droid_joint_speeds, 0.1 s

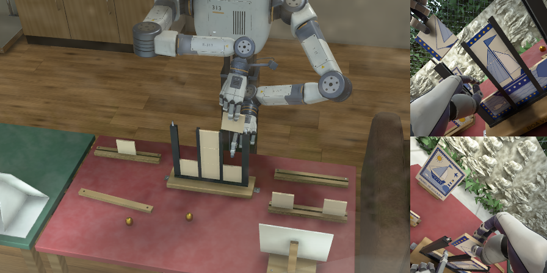R joints 94 3 -92 100 55 -99 93, 502 84 338, 3 -14 -99, 100 -1 3, 3, tips 14 37 124, 24 54 126, 6 55 126, -10 43 56, -22 42 51. L joints 58 34 -116 122 -22 -94 112, 448 92 130, 50 0 -87, -87 0 -50, 0, tips 33 -78 95, 29 -109 121, 5 -40 64, -10 -38 59, -22 -37 55. Torso joints 822. Base. Camera 1880 337 1419, -74 -19 -64, -22 97 -4

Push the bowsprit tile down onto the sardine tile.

[-0.03, -0.02, -0.04, -0.01, -0.05, -0.01, 0.04, 1.00, 0.000, 0.000, 0.000, 0.000, 0.000, 0.000, 0.000, 0.000, 0.000, 0.000, 0.000, 0.000, 0.000, 0.000, 0.000, 0.00, -0.01, 0.00, 0.00, 0.00, -0.01, 0.00, 1.00, 0.000, 0.000, 0.000, 0.000, 0.000, 0.000, 0.000, 0.000, 0.000, 0.000, 0.000, 0.000, 0.000, 0.000, 0.000, 0.000, 0.000, 0.000, 0.00]
